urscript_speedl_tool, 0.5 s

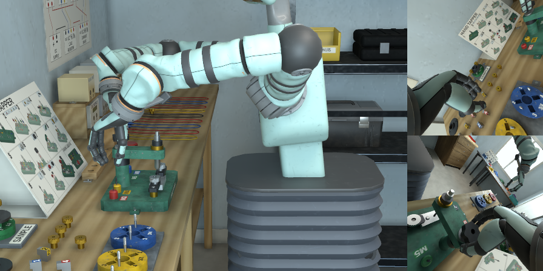R -226 453 1727, -1 100 1, 24 1 -97, 49, tips 12 9 104, 20 70 105, 6 70 105. L -195 399 1320, 0 100 0, 92 0 -40, 19, tips 13 -24 105, 20 -55 105, 5 -55 105. Base. Camera 617, 0 26 97, 100 1 0

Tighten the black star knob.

speedl(in_tool([0.000, 0.001, -0.001, -0.01, 0.00, -1.23]), a=5) # right
rq_move(100) # right
set_thumb([0.000, 0.000, 0.000]) # right
set_index([0.000, 0.000, 0.000]) # right
set_middle([0.000, 0.000, 0.000]) # right
speedl(in_tool([-0.001, 0.000, 0.001, 0.00, 0.00, 0.00]), a=5) # left
rq_move(194) # left
set_thumb([0.000, 0.000, 0.000]) # left
set_index([0.000, 0.000, 0.000]) # left
set_middle([0.000, 0.000, 0.000]) # left
set_base([0.000, 0.000, 0.000])
